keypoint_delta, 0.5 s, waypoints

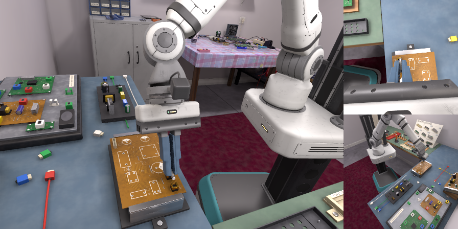R 24 281 280, 15 89 -43, -94 -1 -34, 5. Camera 358, 5 51 86, 100 -9 0

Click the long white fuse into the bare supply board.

R502504500495500498505500502
